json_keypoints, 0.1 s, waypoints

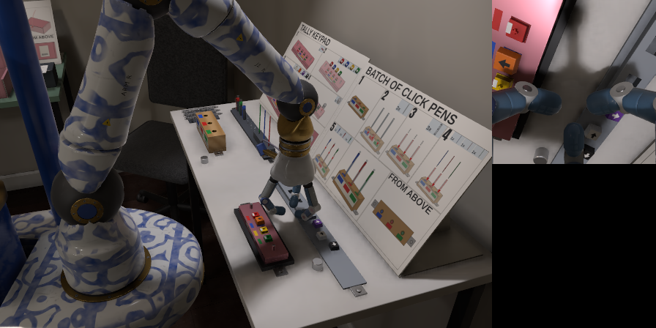R 413 129 45, 0 0 -100, 98 18 0, 24, tips 0 -20 133, 18 10 133, -18 10 132. Camera 306 -586 596, 2 86 -52, 100 -3 -2
{"arm": {"points": [413.5, 128.6, 164.9, 391.2, 124.9, 45.0, 434.9, 133.1, 44.8], "thumb": [0.0, -20.2, 132.6], "index": [17.5, 10.2, 132.6], "middle": [-17.6, 10.0, 132.2]}}

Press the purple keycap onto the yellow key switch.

{"arm": {"points": [470.4, 135.1, 147.3, 448.5, 133.4, 27.3, 492.7, 138.1, 27.4], "thumb": [0.0, -19.9, 132.2], "index": [17.0, 9.3, 131.8], "middle": [-17.3, 9.6, 132.1]}}
